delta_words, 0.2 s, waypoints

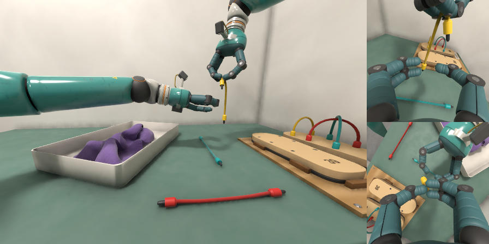R 118 -48 398, -24 95 -20, -71 -3 71, 0, tips 0 -9 131, 12 4 131, -12 4 131. L 100 29 396, 97 20 13, 17 -19 -97, 25, tips 0 22 130, 12 -20 130, -12 -20 130. Base. Camera 162, 0 20 98, 100 0 0

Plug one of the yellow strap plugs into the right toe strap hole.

R right 3 up 24 near 5 tipaway 7 ccw 18 tipright 5t500508495i500494497m500494496 L down 2 open 1t500500500i500499500m500499500 B500500500
